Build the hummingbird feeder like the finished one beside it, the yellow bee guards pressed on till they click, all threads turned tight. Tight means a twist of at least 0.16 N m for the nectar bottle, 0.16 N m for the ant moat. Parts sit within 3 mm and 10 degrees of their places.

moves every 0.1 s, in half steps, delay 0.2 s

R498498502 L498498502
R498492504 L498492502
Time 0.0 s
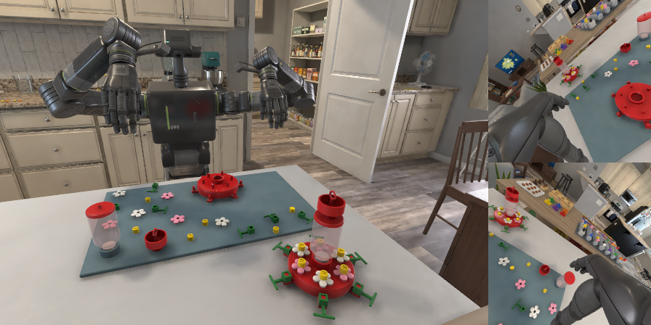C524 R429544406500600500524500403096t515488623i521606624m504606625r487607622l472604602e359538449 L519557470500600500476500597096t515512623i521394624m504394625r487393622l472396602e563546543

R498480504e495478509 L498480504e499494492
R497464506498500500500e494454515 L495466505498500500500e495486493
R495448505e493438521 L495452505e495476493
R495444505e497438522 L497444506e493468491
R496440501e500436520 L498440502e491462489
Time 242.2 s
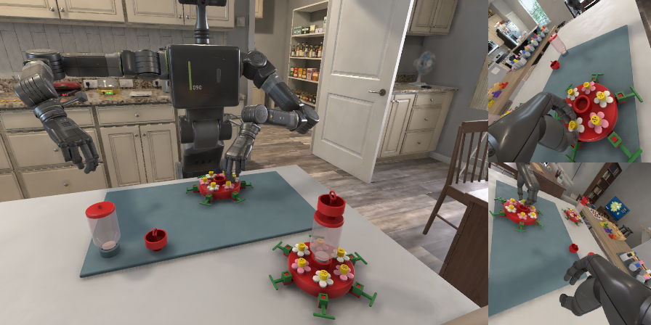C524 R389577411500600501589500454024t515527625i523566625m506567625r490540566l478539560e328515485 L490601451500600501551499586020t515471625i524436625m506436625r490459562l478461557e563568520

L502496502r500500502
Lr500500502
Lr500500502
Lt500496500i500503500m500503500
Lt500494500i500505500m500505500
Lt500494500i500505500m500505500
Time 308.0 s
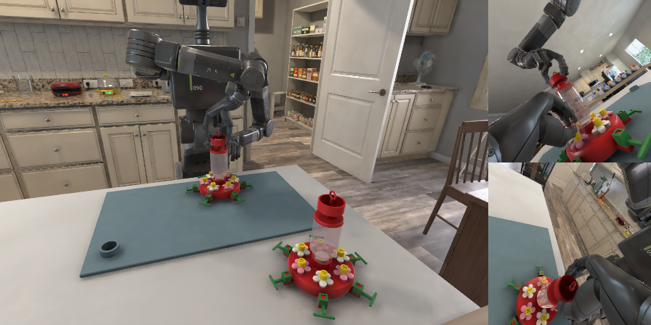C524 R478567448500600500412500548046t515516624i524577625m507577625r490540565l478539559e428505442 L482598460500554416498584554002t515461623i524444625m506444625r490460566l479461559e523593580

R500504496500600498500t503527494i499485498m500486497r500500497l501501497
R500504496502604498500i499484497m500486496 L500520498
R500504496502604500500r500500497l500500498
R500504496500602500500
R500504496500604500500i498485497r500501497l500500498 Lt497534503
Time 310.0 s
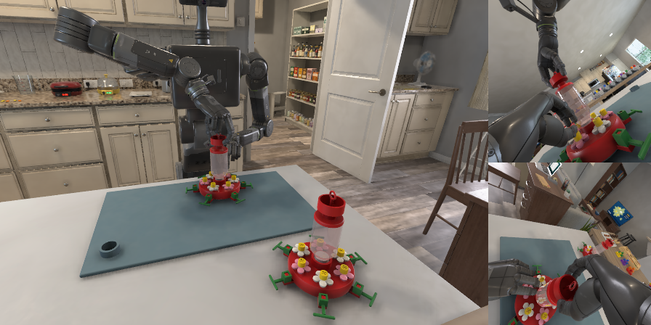C524 R478567448499600501576501435044t516517624i524576625m506576625r490542556l478541551e389494441 L482598459501554416498584554002t515461624i524444625m506444625r490460566l479461559e523593580

R500504496498604502500
R500504496498604502500
R500504496498604502500
R500504496500604504500
R500504496500604502500
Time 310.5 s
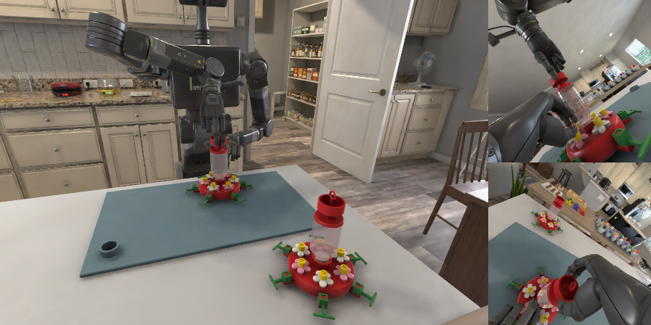C524 R478567448501600500498500400044t514517624i524575625m506576625r490543556l478541551e412496440 L482598460500554416498584554002t515461624i524444625m506444625r490460566l479461559e523593580

R499504496500604502500
R499504496500596502500
R500504498500564502500t505528494i498487498
R500504498
hold
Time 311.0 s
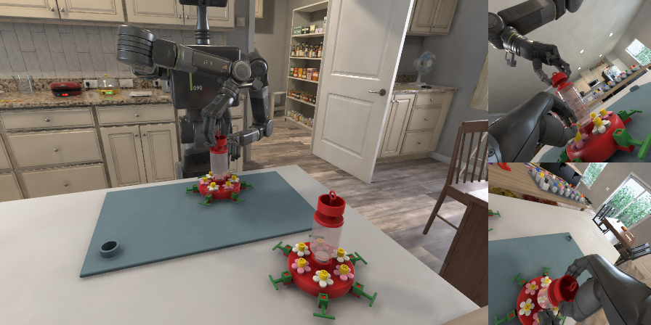C524 R478567448501600500424500434044t513517624i524575625m506576625r490543556l478541551e426503441 L482598459500554416498584554002t516461624i524444625m506444625r490460566l479461559e523593580

Lt497534503
Rt505527494m500488497e502490502
Rt502513498i499494499m500494499
R500502496t499500500i500500501m500500501e503484504
Rt499499500i500501500m500501500e503484504
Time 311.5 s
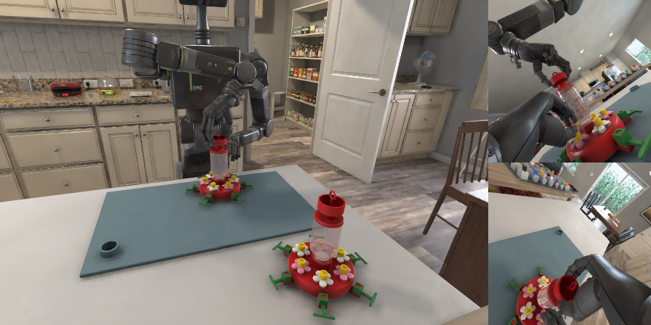C524 R478567448500600500421500439044t514517624i524575626m506576625r490543556l478541551e426502442 L482598460500554416498584554002t516461624i524444625m506444625r490460566l479461559e523593580

R500500496502496502500t500499500i500501500m500502500e505478507
R498500498502490502500t500499500i500502500e503468508
R498496498500480500500t500497500i500503500m500503500e499460510
R498496498500454500500t501494500i500506500m500506500r500500503l501498502e483458506
R498498498500416500500t501495500m500504500r500500504l501498505 Lt497535502
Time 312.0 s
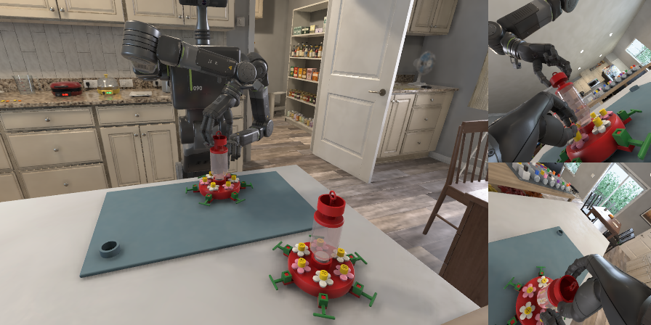C524 R478567448500600500423500436050t514514624i524578626m506578626r490543556l478541551e427496443 L482598460500554416498584554002t516461624i524444625m506444625r490460566l479461559e523593580

R499500496500390500500t501498500r500499504l500499504
R499500496500380500500r500496505l500499503
R500500498500378500500r500497504l500500502 Lt496534503
R500500498500378500500t500501500r500498503
R500498498500380500500r500500502l500500502e379504497
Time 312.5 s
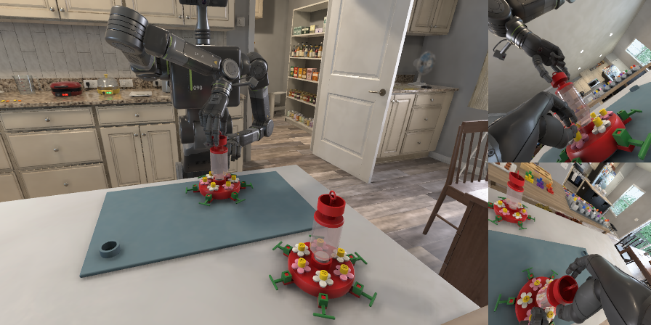C524 R478567448500600500490500401059t515509624i524583626m506583626r490540562l478539556e411491442 L482598459500554416498584554003t516461623i524444625m506444625r490460566l479461559e523593580

R500500496500380500500 Lt497533504
R500498496500386500500r500501501l500500502 Lt497532504
R500500496502398500500r500501501e416504514
R500500496502408498500 Lt498532503
R502500496502418498500l501500501
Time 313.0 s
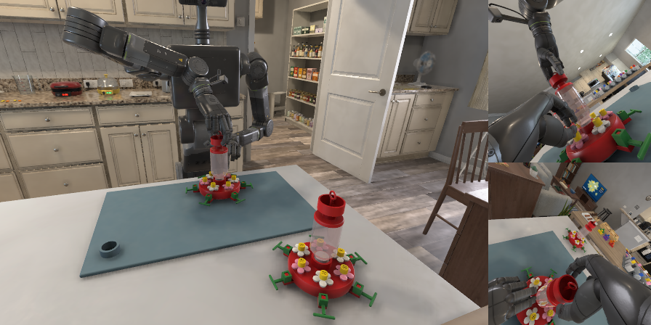C524 R477567448499600499578500437058t515510624i524583626m506583626r490540565l478539558e385492442 L482598460500554416498584554002t515461624i524444625m506444625r490460566l479461559e523593580

R503500494502428498500
R503500494500434500500 Lt498533503
R503500494500434500500e487552488
R502500496500428500500e486594480 Lt498533503
R502500496502420500500e499618478
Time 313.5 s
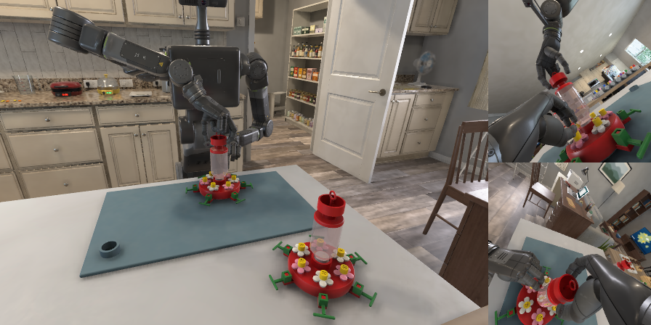C524 R477567448500600500600500496058t515510624i524583626m506583626r490541566l479539560e380495443 L482598460501554416498584554001t515460623i524444625m506444625r490460566l479461559e523593580

R500502498500412500500e521610480 Lt498533503
R500500498500400500500
R502500498500386500500
R504500499500378500500e599526484 Lt499534503
R504502499500376500500
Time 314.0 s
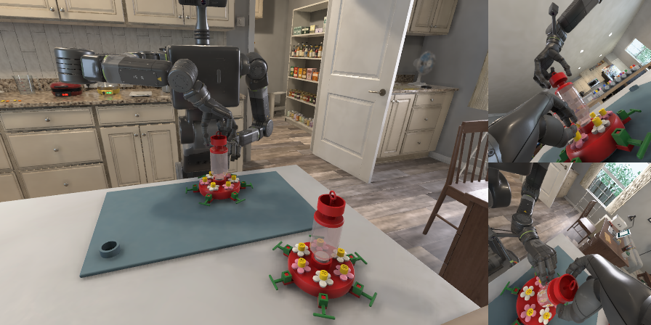C524 R477567448500600500578500563058t515510624i524583626m506583626r490541566l479539560e387517438 L482598460501554416498584554002t515460623i524444625m506444625r490460566l479461559e523593580

R502500498500378500500e611500496
R502500498500376500500
R502500496498376502500e608476509 Lt499533504
R502502496498378502500e603448515 Lt499532504
R500500496496378501500e590418521
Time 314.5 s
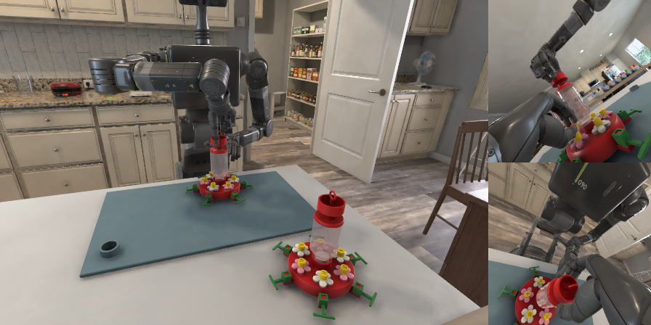C524 R478567448501600501486499599058t515510624i524583626m506583626r490541566l479539560e413518438 L482598459501554416498584554002t516461623i524444625m506444625r490460566l479461559e523593580

R499498496498384502500e571420525 Lt499531504
R499498496498406502500
R499500496500434502500 Lt498531503
R499502496500466500500
hold
